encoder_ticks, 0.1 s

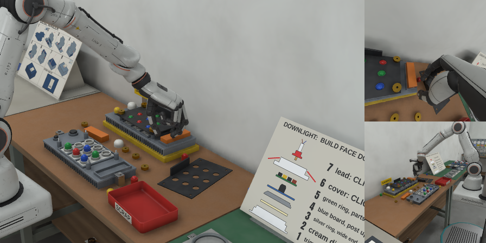R joints -4 20 110 -60 38 73, 671 -34 114, -1 0 -100, 76 -65 -1, 30, tips 21 40 176, 34 92 178, 9 92 178, -14 57 94, -30 55 85. Torso joints 502. Base. Camera -459 -1275 909, 64 65 -41, 72 -69 1
2003,2279,3295,1365,2481,2883,30,21,40,176,34,92,178,9,92,178,-14,57,94,-30,55,85,502,0,0,2048

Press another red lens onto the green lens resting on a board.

2065,2324,3258,1411,2362,2788,31,21,40,176,34,92,178,8,91,178,-14,57,93,-30,55,84,502,0,0,2048
